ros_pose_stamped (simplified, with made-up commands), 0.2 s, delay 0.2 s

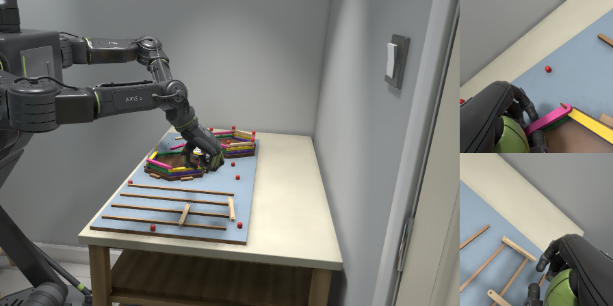R 593 -136 140, -15 6 -99, 97 18 -13, 9, tips 18 30 106, 18 64 108, 7 44 74, -10 40 66, -22 39 60. L 544 186 46, 3 -1 -100, -100 -6 -3, 8, tips 18 -30 106, 19 -61 108, 6 -44 68, -10 -41 61, -22 -41 55. Base. Camera 760 -1135 557, -9 94 -34, 99 11 5
right_pose: {position: {x: 0.5928, y: -0.1358, z: 0.1402}, orientation: {x: -0.639, y: -0.765, z: 0.023, w: 0.078}}
right_gripper: {position: 0.0087}
right_thumb: {thumb_x: 0.0177, thumb_y: 0.0300, thumb_z: 0.1063}
right_index: {index_x: 0.0176, index_y: 0.0638, index_z: 0.1078}
right_middle: {middle_x: 0.0065, middle_y: 0.0436, middle_z: 0.0737}
right_ring: {ring_x: -0.0098, ring_y: 0.0401, ring_z: 0.0660}
right_little: {little_x: -0.0215, little_y: 0.0393, little_z: 0.0597}
left_pose: {position: {x: 0.5438, y: 0.1862, z: 0.0465}, orientation: {x: -0.729, y: 0.685, z: -0.016, w: 0.005}}
left_gripper: {position: 0.0076}
left_thumb: {thumb_x: 0.0176, thumb_y: -0.0299, thumb_z: 0.1061}
left_index: {index_x: 0.0186, index_y: -0.0612, index_z: 0.1084}
left_middle: {middle_x: 0.0063, middle_y: -0.0438, middle_z: 0.0676}
left_ring: {ring_x: -0.0096, ring_y: -0.0415, ring_z: 0.0606}
left_little: {little_x: -0.0217, little_y: -0.0405, little_z: 0.0549}
base: {forward: 0.0000, left: 0.0000, turn_left: 0.000}

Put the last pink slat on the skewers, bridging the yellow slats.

right_pose: {position: {x: 0.5927, y: -0.1356, z: 0.1403}, orientation: {x: -0.639, y: -0.765, z: 0.022, w: 0.078}}
right_gripper: {position: 0.0090}
right_thumb: {thumb_x: 0.0177, thumb_y: 0.0301, thumb_z: 0.1063}
right_index: {index_x: 0.0175, index_y: 0.0641, index_z: 0.1080}
right_middle: {middle_x: 0.0065, middle_y: 0.0437, middle_z: 0.0739}
right_ring: {ring_x: -0.0099, ring_y: 0.0402, ring_z: 0.0657}
right_little: {little_x: -0.0214, little_y: 0.0393, little_z: 0.0597}
left_pose: {position: {x: 0.5414, y: 0.1890, z: 0.0768}, orientation: {x: -0.726, y: 0.688, z: -0.016, w: 0.005}}
left_gripper: {position: 0.0087}
left_thumb: {thumb_x: 0.0176, thumb_y: -0.0303, thumb_z: 0.1062}
left_index: {index_x: 0.0176, index_y: -0.0642, index_z: 0.1073}
left_middle: {middle_x: 0.0063, middle_y: -0.0438, middle_z: 0.0729}
left_ring: {ring_x: -0.0096, ring_y: -0.0415, ring_z: 0.0626}
left_little: {little_x: -0.0217, little_y: -0.0405, little_z: 0.0569}
